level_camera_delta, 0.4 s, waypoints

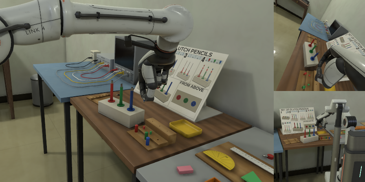R 47 269 713, -2 100 -1, -17 1 99, 0, tips 24 55 155, 27 76 157, 9 64 89, -14 61 80, -31 59 73. Camera 388, 2 32 95, 100 -6 0

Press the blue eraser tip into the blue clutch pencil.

R463452555501523500500t501509496i501492496m500500500r500500500l501500501
